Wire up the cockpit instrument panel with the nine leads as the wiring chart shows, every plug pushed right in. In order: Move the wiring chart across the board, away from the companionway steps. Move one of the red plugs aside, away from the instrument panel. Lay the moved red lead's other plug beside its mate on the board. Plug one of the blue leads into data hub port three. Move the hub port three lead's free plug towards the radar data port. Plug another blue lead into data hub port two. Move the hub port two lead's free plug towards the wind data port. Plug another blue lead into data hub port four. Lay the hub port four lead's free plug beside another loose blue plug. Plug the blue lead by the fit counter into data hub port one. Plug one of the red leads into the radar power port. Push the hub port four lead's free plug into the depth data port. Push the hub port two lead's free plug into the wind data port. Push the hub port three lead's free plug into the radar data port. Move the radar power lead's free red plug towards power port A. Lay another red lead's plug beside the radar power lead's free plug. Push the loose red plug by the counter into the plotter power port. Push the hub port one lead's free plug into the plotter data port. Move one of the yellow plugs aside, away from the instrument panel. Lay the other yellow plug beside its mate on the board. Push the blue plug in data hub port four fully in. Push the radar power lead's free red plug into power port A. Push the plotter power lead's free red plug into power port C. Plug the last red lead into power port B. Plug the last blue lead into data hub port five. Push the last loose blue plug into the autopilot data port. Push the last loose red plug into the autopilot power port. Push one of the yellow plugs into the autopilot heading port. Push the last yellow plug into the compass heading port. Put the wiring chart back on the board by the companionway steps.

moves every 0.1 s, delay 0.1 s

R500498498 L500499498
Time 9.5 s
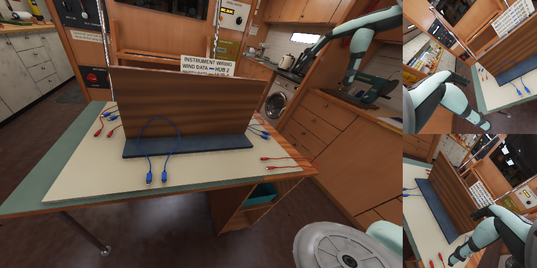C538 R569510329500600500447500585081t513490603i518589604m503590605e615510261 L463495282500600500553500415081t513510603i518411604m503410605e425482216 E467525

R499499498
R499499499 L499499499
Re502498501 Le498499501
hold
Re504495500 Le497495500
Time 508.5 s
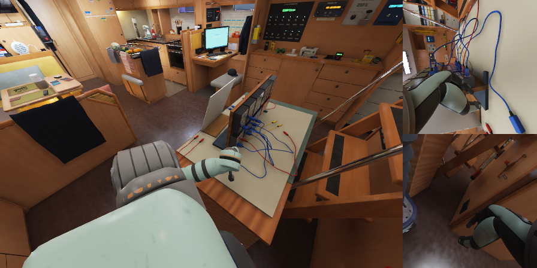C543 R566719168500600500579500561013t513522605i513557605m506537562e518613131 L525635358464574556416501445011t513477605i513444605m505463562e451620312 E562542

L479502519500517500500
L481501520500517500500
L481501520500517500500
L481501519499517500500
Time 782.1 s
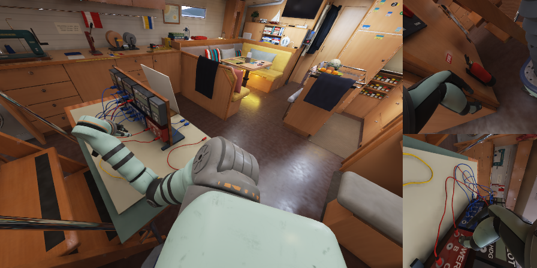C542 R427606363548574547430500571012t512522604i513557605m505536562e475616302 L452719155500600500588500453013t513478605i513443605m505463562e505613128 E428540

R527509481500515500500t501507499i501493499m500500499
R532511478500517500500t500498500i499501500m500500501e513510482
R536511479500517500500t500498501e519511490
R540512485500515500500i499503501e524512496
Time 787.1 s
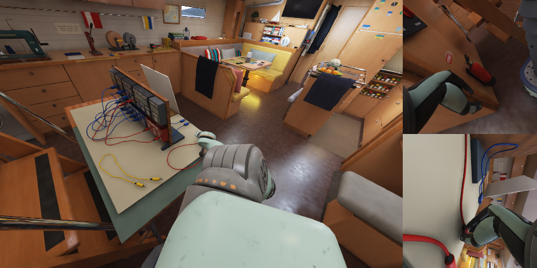C542 R516643400544574551428494570002t511528604i513548605m505537560e564611309 L452719156500600500588500453013t513478605i513443605m505463562e504613128 E428540

Rt503512497
hold
Rm500500497
hold
Rt502512496i502487495
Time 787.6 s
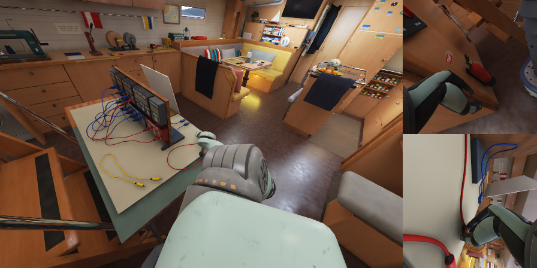C542 R516643400544574551428494570002t511528605i513549606m505537557e564611309 L452719156500600500588500453013t513479605i513443605m505463562e504613128 E428540

R500500501t503513496m500500498
R500497500m500500498
R500492500
R499486499t502509497i502490497m500501498
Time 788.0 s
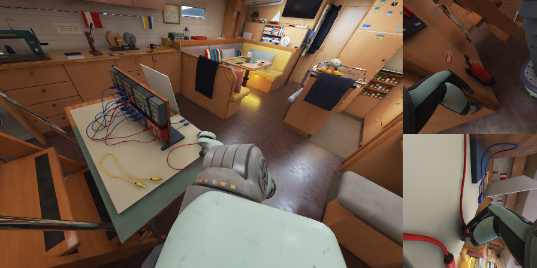C542 R516642400544574551428495570002t512528605i513548606m505537554e564611309 L451719155500600500588500453013t513479605i513443605m505463562e504613128 E428540

R498482497t501506498i501494498m500501499
R496479494500502500500m500500501
R493478490500504499500
R488480485499505499500m500500502
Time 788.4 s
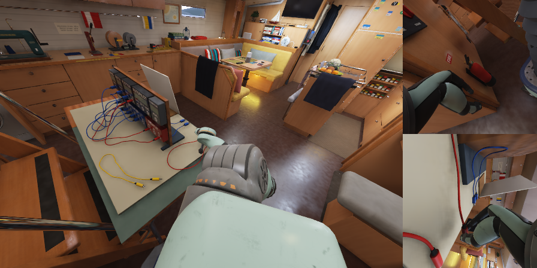C542 R515635398545575550430495571003t512528605i513549606m505537553e564610310 L451719155500600500588500453013t513479605i513443605m505463562e504613128 E428540

R483483481499507499500t501508498i501492498
R480487477499510499500t501509497i501491497
R478489474498511498500t501511497i502489497m500500499
R477489472498511498500t501512497i502488496
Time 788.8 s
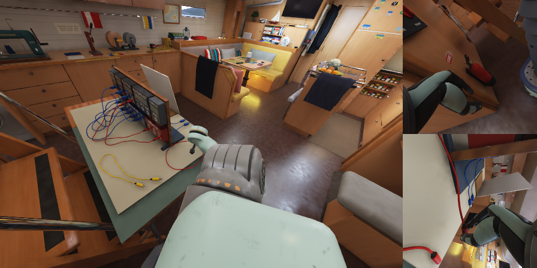C542 R508628389551575543439497579003t512528604i513549606m506538555e556616308 L451719155500600500588500453013t513479605i513443605m505463562e504613128 E428540

R476490472499511499500t501513496i502487495m500500498
R474492472499510499500t502513496
R473492472499509499500e457513491
R472493471499509499500e464508494
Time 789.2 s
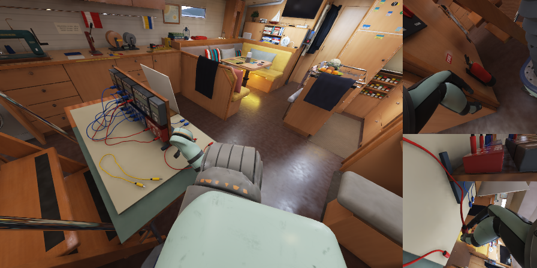C542 R498625376558575533451499587002t511528605i513548606m506538553e537626304 L452719155500600500588500453013t513479605i513443605m505463562e504613128 E428540

R471495471499508499500e464507492
R470495471500508500500e461506486
R470495471500508500500e460505482
R470495472499506500500
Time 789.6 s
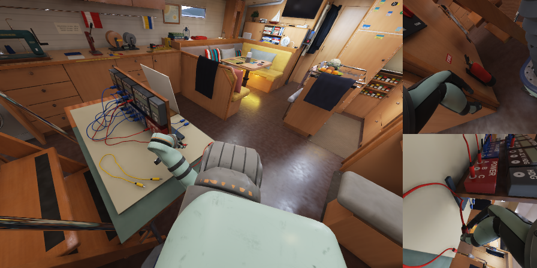C542 R486623363561575526462499593002t511528605i513548606m506538553e521629300 L452719155500600500589500453013t513479605i513443605m505463562e504613128 E428540

R470494475499505499500t502511496i502489496
R468492479t502510497i502490497
R466491484500500500500t502509497i502492497
R465490489500498501500t502508498i501493498
